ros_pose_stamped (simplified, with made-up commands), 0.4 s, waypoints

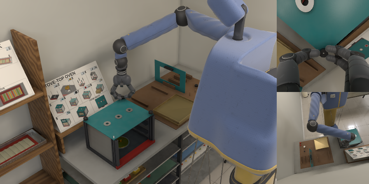R 780 1 223, 0 0 -100, 76 65 0, 15, tips 0 -20 158, 15 16 161, -15 20 161. Base. Camera -581 1253 1440, 59 -60 -54, -72 -69 -2
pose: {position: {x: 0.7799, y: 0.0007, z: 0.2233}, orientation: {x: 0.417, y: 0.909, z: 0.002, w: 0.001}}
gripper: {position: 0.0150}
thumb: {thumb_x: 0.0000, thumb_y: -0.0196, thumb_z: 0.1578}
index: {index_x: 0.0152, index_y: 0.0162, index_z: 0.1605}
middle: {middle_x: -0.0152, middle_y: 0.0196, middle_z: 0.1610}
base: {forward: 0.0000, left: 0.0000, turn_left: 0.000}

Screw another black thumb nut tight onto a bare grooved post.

pose: {position: {x: 0.7804, y: 0.0005, z: 0.2239}, orientation: {x: 0.440, y: 0.898, z: 0.002, w: 0.000}}
gripper: {position: 0.0000}
thumb: {thumb_x: 0.0000, thumb_y: -0.0036, thumb_z: 0.1498}
index: {index_x: 0.0152, index_y: 0.0034, index_z: 0.1519}
middle: {middle_x: -0.0152, middle_y: 0.0016, middle_z: 0.1500}
